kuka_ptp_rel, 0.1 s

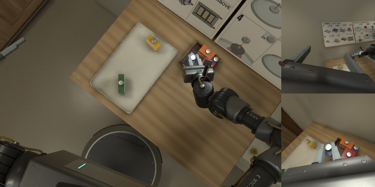R joints 81 33 -121 103 -4 -43 -75, 627 -126 1022, 72 34 -60, 43 -90 0, 20. L joints -19 59 65 139 -53 8 -99, 419 416 1384, 86 -50 -7, -50 -83 -26, 110. Torso joints 905. Camera 285 -33 2123, 12 5 -99, 37 -93 0

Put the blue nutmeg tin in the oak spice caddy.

R: PTP_REL {A1 -0.09, A2 0.14, A3 0.13, A4 -2.34, A5 0.12, A6 2.40, A7 -0.37}
R: GRIP(0.1)
L: PTP_REL {A1 -0.02, A2 -0.04, A3 0.07, A4 -0.01, A5 -0.03, A6 0.06, A7 -0.01}
